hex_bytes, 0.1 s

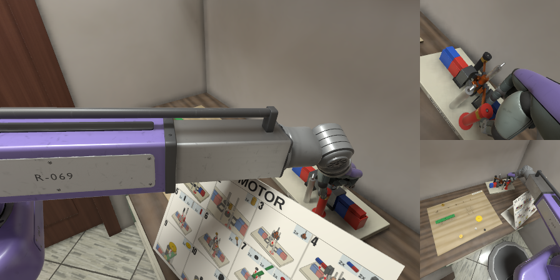R 285 473 450, 0 100 0, 78 0 63, 6, tips 11 28 122, 15 66 122, 7 33 70, -8 28 65, -17 31 56. Base. Camera 584, -2 57 82, 100 3 0

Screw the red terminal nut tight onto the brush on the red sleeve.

800800800800800800EB08017EE801800815801800800800800800800800800800800800800
